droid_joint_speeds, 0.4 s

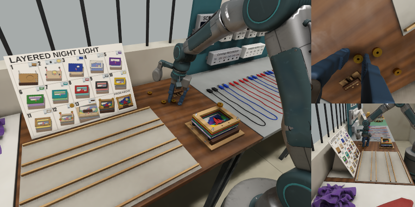R joints -11 34 97 8 45 40, 609 141 14, 7 11 -99, 55 83 13, 37. Torso joints 30. Base. Camera -65 399 503, 78 -21 -59, -22 -97 5

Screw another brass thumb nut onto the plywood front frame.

[0.00, 0.00, -0.01, -0.01, 0.01, 0.01, 0.99, 0.000, 0.000, 0.000, 0.000]
